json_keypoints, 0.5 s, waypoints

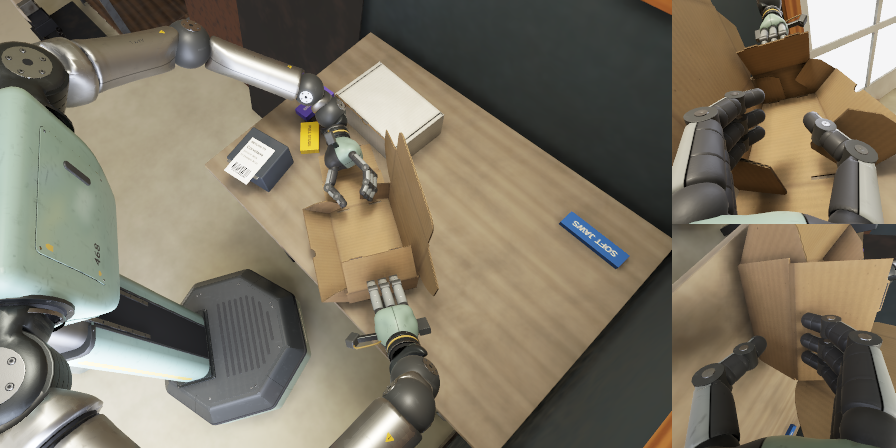R 555 -167 91, 2 76 -65, 3 65 76, 36, tips 0 -28 145, 23 27 147, 0 25 147, -23 26 146. L 556 74 93, -2 -100 -7, -95 5 -32, 40, tips 0 30 145, 23 -28 147, 0 -28 147, -23 -28 146. Base. Camera 496 -374 967, 0 41 -91, 96 -25 -11
{"right": {"points": [551.9, -258.1, 168.2, 554.1, -184.6, 69.5, 555.6, -148.6, 111.9], "thumb": [0.0, -28.0, 144.9], "index": [23.0, 26.5, 146.5], "middle": [0.0, 25.4, 146.6], "ring": [-23.0, 26.2, 146.3]}, "left": {"points": [558.5, 193.9, 101.4, 527.1, 75.6, 83.0, 584.2, 72.8, 102.1], "thumb": [0.0, 30.1, 145.1], "index": [23.0, -28.5, 146.7], "middle": [0.0, -27.9, 146.7], "ring": [-23.0, -27.9, 146.1]}, "base": [0.0, 0.0, 0.000]}

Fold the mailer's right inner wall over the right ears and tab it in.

{"right": {"points": [551.3, -197.1, 183.2, 555.8, -161.0, 65.3, 557.3, -111.6, 94.4], "thumb": [0.0, -27.9, 145.0], "index": [23.0, 26.4, 147.2], "middle": [0.0, 26.7, 147.0], "ring": [-23.0, 26.7, 146.0]}, "left": {"points": [558.2, 194.0, 100.5, 526.5, 75.7, 82.3, 584.3, 73.0, 101.3], "index": [23.0, -28.1, 146.8], "middle": [0.0, -27.9, 146.8], "ring": [-23.0, -26.9, 146.4]}}
